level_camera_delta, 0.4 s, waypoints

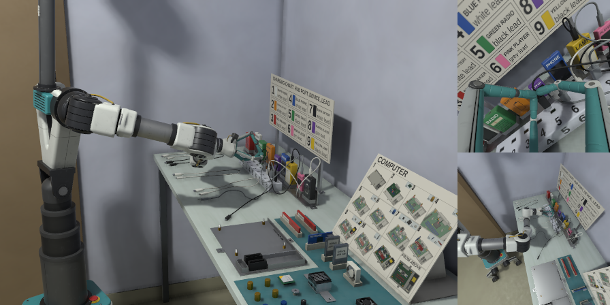R 168 697 2130, 95 22 22, -12 91 -40, 1, tips 0 0 167, 10 6 168, -8 5 167. Base. Camera 796, 0 31 95, 100 -1 0

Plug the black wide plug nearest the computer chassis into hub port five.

R499508497503498496499t500502499i496497498m502499499 B500500500
